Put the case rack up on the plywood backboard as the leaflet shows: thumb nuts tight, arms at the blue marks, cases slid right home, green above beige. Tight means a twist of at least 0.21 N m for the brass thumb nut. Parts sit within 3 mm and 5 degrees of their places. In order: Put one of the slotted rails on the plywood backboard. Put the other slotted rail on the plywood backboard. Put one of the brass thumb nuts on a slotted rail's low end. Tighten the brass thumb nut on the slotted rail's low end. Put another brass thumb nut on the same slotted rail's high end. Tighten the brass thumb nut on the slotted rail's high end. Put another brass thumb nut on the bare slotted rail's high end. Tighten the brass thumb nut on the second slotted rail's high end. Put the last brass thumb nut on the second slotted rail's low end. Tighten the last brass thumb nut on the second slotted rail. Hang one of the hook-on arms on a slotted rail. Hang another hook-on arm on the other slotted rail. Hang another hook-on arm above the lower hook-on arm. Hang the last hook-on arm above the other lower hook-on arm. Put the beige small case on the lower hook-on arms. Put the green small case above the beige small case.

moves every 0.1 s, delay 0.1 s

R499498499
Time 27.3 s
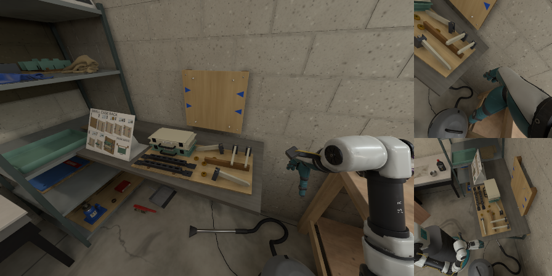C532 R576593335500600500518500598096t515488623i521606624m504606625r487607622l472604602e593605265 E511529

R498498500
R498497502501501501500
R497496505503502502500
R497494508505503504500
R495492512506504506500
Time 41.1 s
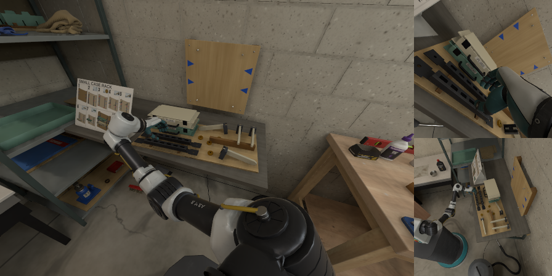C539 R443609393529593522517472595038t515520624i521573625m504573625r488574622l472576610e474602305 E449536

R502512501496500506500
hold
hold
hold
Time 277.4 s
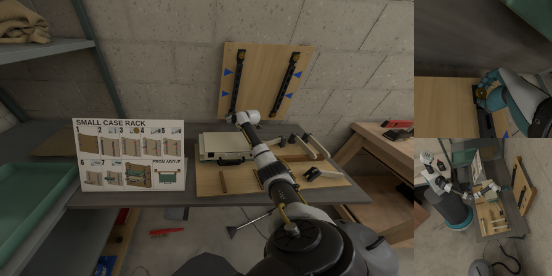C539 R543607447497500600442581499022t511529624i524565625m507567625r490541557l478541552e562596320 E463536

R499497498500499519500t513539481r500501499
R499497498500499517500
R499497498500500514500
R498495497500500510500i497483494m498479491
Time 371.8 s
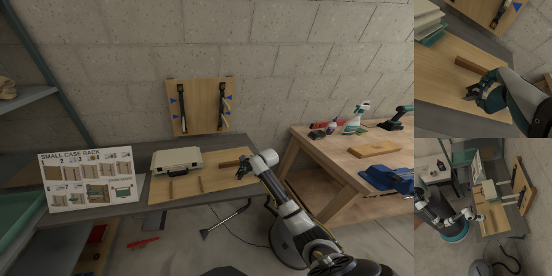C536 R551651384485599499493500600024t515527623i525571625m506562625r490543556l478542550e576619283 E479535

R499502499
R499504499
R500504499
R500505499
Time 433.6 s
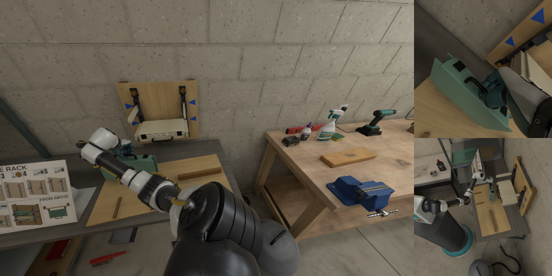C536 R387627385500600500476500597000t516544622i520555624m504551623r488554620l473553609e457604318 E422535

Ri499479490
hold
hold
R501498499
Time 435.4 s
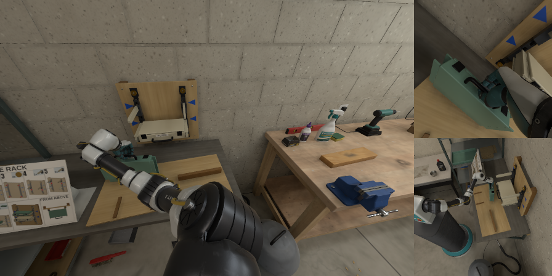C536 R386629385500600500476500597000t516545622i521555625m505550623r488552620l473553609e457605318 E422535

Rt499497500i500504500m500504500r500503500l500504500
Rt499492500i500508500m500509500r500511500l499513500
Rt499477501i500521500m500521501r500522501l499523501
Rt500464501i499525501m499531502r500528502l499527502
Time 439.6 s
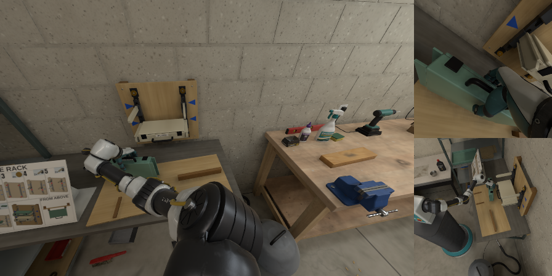C536 R387640386500600500495500600057t515510624i521581626m504582625r487587622l473584609e453605315 E422535

Ri500500499m500495500r500495500l500495500
Rt500507499i500496499m500498499r500490500l500494500
Rt501523496i500487498m500494498
Rt503538490i500479496m500490497r500493499l500498500
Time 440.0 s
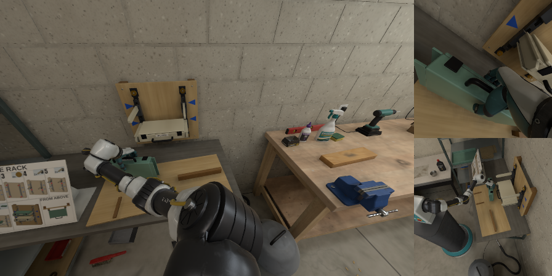C536 R387640386500600500495500600053t515512624i521580625m504580625r487579622l472579609e453605314 E422535

Rt503541488i499479496m500489498l500498500
Rt503542488i499477496m500488498l500497500
R500497499i499477495
Rr501494499
Rt504542487l501497500
hold
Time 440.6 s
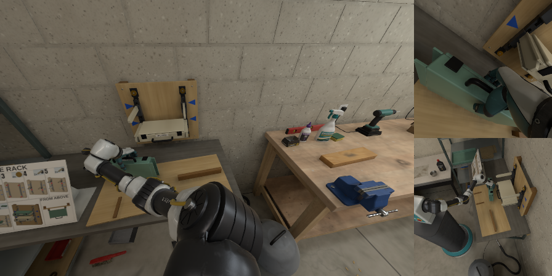C536 R387640386500600499495501600050t515513624i520578625m504578625r487579622l472578609e453605315 E422535

hold
R501486498501500500500
R502475496503500500500
R504468491510499501500
R507469483516498501500
R509471478520497502500t500542487l500498500
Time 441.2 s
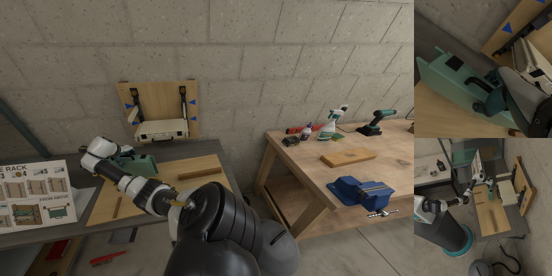C536 R387634385500600505494495600050t517514624i520578625m503578625r487578622l473577609e455606314 E422535

R510472477521497502500
R511476477522497502500
R511477478522497502500
R513478481523497502500
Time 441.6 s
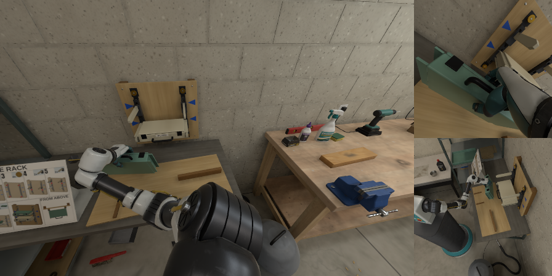C536 R391624378496594533491467594050t517513624i520578625m503578625r487578622l472577609e462617307 E422535

R515479483523498503500
R518481485522498503500
R520481487522498503500
R521481488523498503500t499543487m501489497l501498500
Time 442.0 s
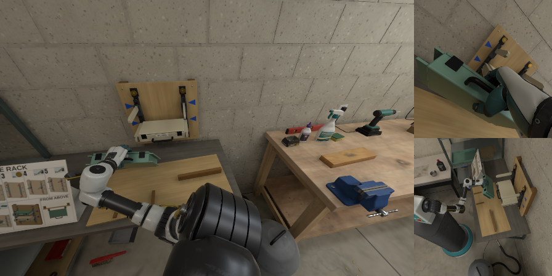C536 R396617372491580560490440579050t517513624i520578625m503578625r487578622l472577609e472626300 E422535

R522482489523498503500
R521481491523498504500
R522479493523499504500
R522476495523500504500
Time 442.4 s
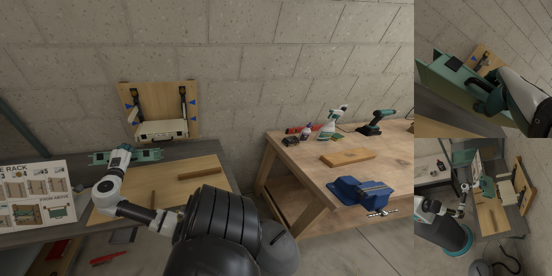C536 R404609369486557581491418557050t516513624i520578625m504578625r487578622l473577609e486631299 E422535

R523473498523500503500
R524470500523500504500
R524469502523500504500
R525467504521500504500
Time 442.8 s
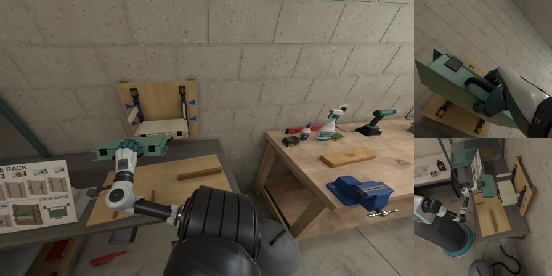C536 R413599369484529594495404529050t516513624i520578625m504578625r487578622l473577609e498630306 E422535

R525465505518500503500
R522468505514500502500
R517474504510500501500t499542487
R510484502
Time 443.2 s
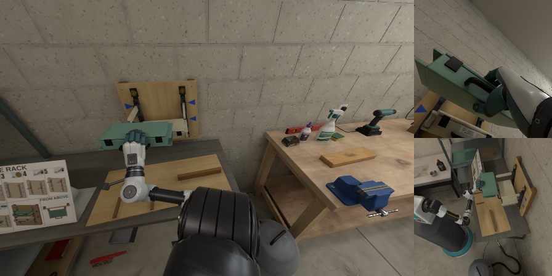C536 R422586372482505598500400505050t516513624i520578625m504578625r487578622l473577609e509622319 E422535

hold
hold
R499498498502501500500
hold
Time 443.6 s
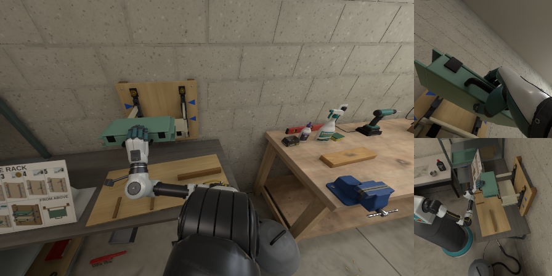C536 R425582372482502598500400502050t515512624i520577625m504577625r487578622l473577609e512619323 E422535

hold
Ri500479495l500498500
hold
R502497498
R509497496
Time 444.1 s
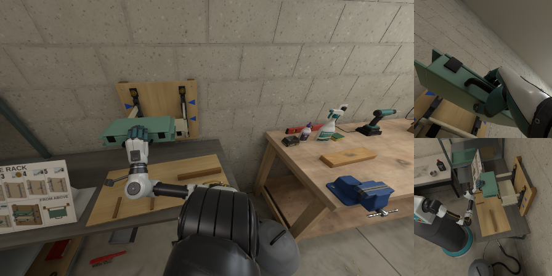C536 R424582372483501599500400501050t515512624i520577625m504578625r488578622l472577609e512619322 E422535

R518496495
R527497499
R531497504502500501500
R527498507
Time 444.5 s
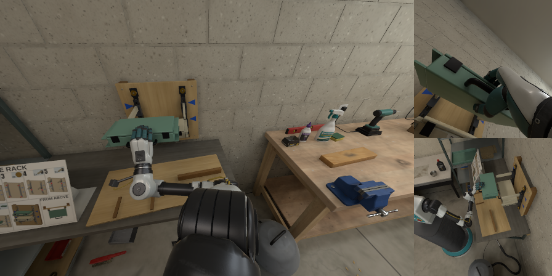C536 R431582372483501599500400501050t515512624i521577625m504578625r488578622l472577609e519615326 E422535

R518497506
R510497503
R504497501
hold
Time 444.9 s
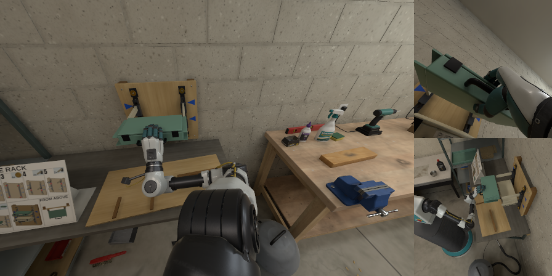C536 R439582375482500598501400500050t514512624i521577625m504578625r488578622l473578609e526603334 E422535

hold
hold
Rt502543487r500496499
hold
hold
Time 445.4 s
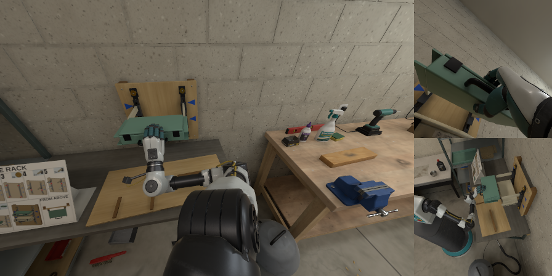C536 R439582375483500599501400500050t515512624i521577625m504578625r487578621l473577609e527603335 E422535

hold
hold
R499498498
R498498498
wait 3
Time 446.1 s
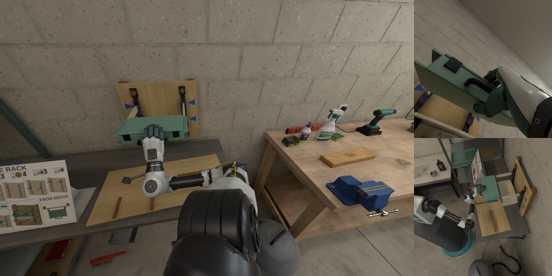C536 R439582375483500599501400500050t515512624i521577625m504578625r487578621l473577609e526604334 E422535

R499497504502499499500
R498496509502498499500
R498496511
R498497510
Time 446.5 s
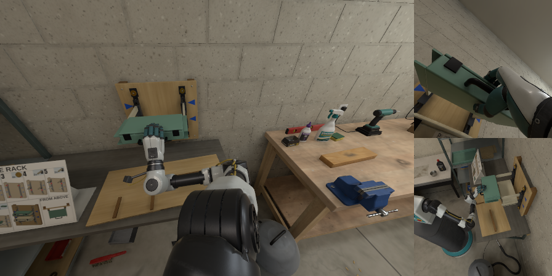C536 R439582377482499598500400499050t515512624i521577625m504578625r487578621l473577609e527601336 E422535

R498497509
R497497508
R498497504
hold
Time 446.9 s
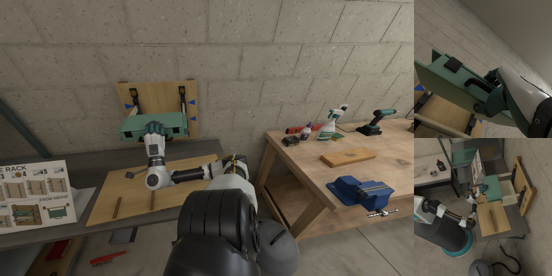C536 R438582381481499598500400499050t515512624i521577625m504578625r487578621l473577609e526598338 E422535

hold
hold
R498498509
R496498521
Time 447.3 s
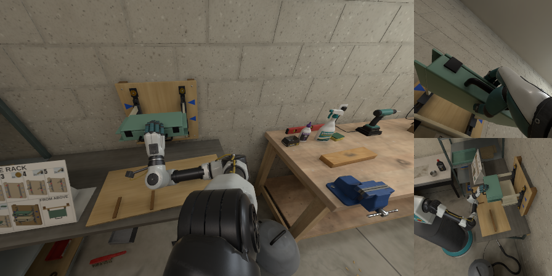C536 R438582382481499598500400499050t515512624i521577625m504578625r487578621l473577609e526597339 E422535

R494497532
R493497537
R492497541
R493497540
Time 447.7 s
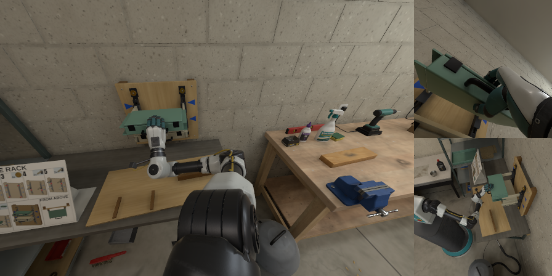C536 R435582396481499598500400499050t515512624i521577625m504578625r487578621l473577609e523594341 E422535

R493497537
R494497533
R496497526
R497497517
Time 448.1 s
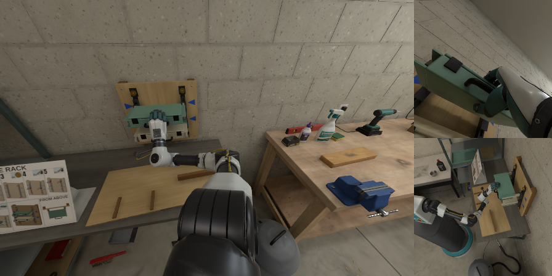C536 R433582411481499598500400499050t515512624i521577625m504578625r487578621l473577609e518595342 E422535

R498497508
hold
hold
Rt503543487i500479496r500496500l499497500
hold
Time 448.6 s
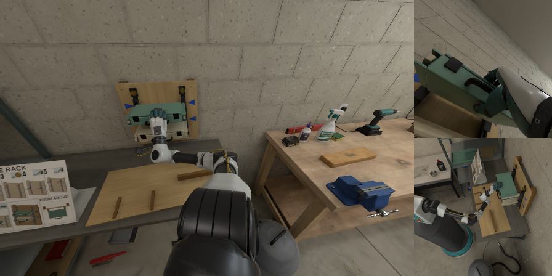C536 R432582415481499598500400499050t515512624i521577625m504578625r487578622l472577609e516596342 E422535

hold
hold
R501496498
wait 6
R501497502
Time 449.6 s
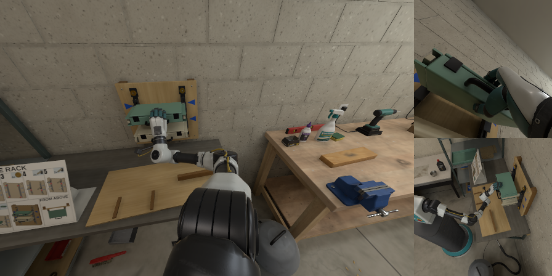C536 R432582415481499598500400499050t515512624i521577626m504577625r487578622l472577609e516595342 E422535

R500496506
R500496508501500499500l500496500
R500497507
R500497506
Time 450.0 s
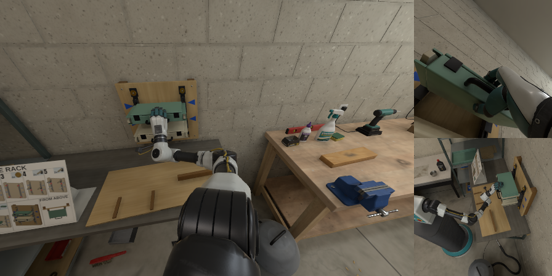C536 R432581418481499598499400499050t516512624i521577626m504577625r487578622l472577609e516595342 E422535

R499497504
hold
R500496500
hold
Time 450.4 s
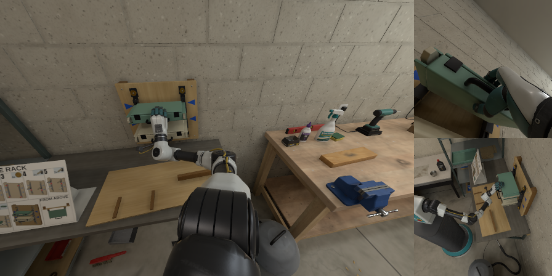C536 R432582419481499598498400499050t516512624i521577626m504577625r487577622l472576609e514596343 E422535

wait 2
R500498499500500500500t500523496i500489498m500495499r500498500l500498500
R501498498t500499500i500499500m500499500r500499500l500501500
Rt500498500i500502500m500502500r500502500l500502500
R500497498t500497500i500505500m500505500r500505500l500504500
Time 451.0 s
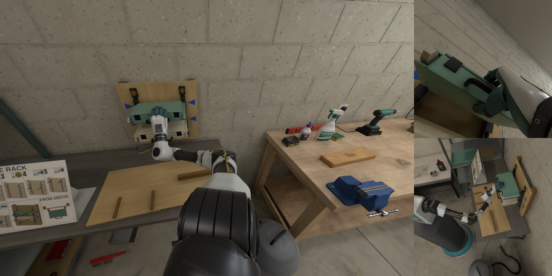C536 R432582419481500598498400500051t516510624i521577626m504577625r487577622l472576609e515595343 E422535

R500498498t500493499i500511500m500511500r500511500l500512500
R500498496t499489499i500514500m500514500r500514500l500514499
R502499485m500510500
R505499472t499497501
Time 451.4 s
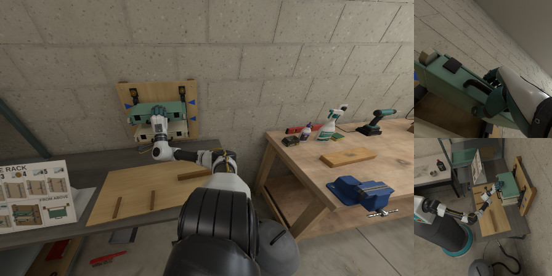C536 R432581419481499598499400499070t516502624i521587626m504587625r487587622l472589609e515595343 E422535

R507499457t500502501
R509498447t500497501i500506500m500507500r500507500l500506498
R509498444t500489498i500511499m500514500r501513500l500512495
R509499447t500489498
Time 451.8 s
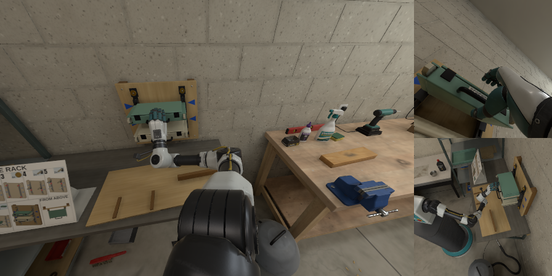C536 R434581404481499598499400499080t515498625i521594626m504594625r487594622l472594607e521592343 E422535

R507499456i500507499r500507499
R505499467l499503498
R502499482
hold
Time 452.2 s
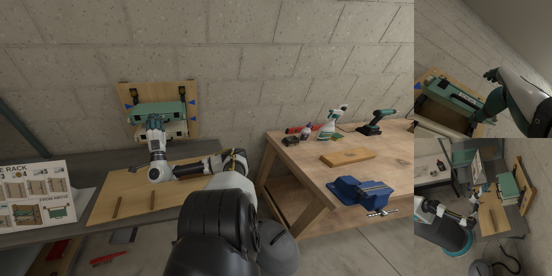C536 R438581387481500598498400499096t515488623i521605624m504606625r487606621l473602603e526593342 E422535

hold
hold
hold
hold
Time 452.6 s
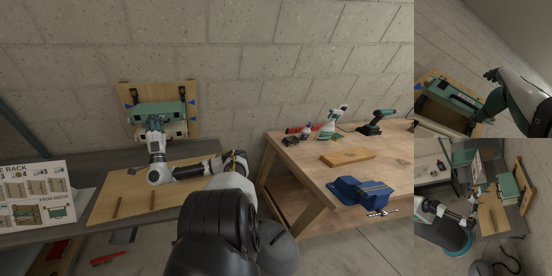C536 R438581385481500598499400499096t515488623i521606624m504606625r487606621l472601604e526594341 E422535

R498499499
R498500499
hold
hold
hold
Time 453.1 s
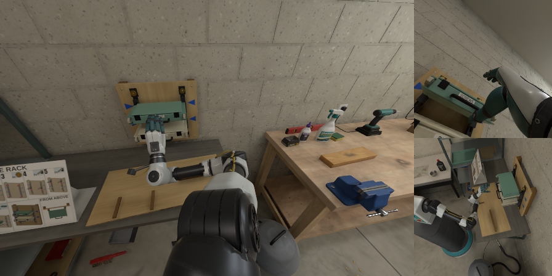C536 R438582385481500598499400499096t515488623i521606624m504606625r487606621l472601604e526595341 E422535

hold
hold
hold
hold
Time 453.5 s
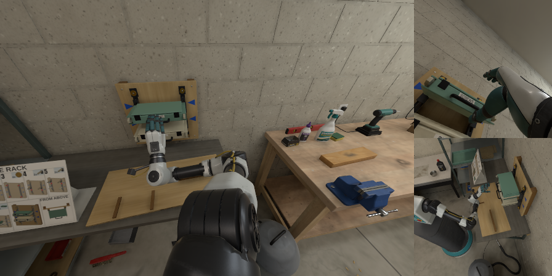C536 R438582385481500598499400499096t515488623i521606624m504606625r487606621l472601604e526595341 E422535

hold
hold
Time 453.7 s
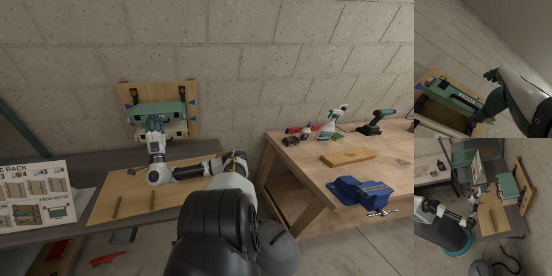C536 R438582385481500598499400499096t515488623i521606624m504606625r487606621l472601604e526595341 E422535

hold
hold
hold
hold
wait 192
done
